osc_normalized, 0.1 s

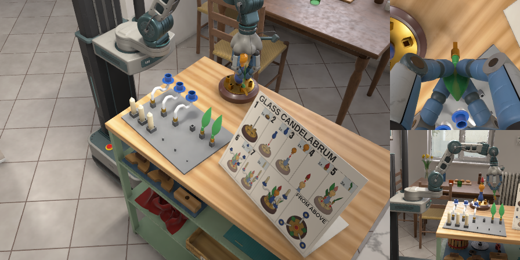R 661 33 196, 11 -9 -99, -9 -99 8, 11, tips 0 -15 157, 15 0 157, 0 16 157, -15 0 158. Base. Camera 1267 -898 1042, -47 51 -72, 74 67 0

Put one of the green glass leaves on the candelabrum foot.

[0.019, 0.111, -0.002, 0.039, 0.060, -0.087, 1.00, 0.000, 0.000, 0.000, 0.000, 0.000, 0.000, 0.000, 0.000, 0.000, 0.000, 0.000, 0.000, 0.000, 0.000, 0.000]
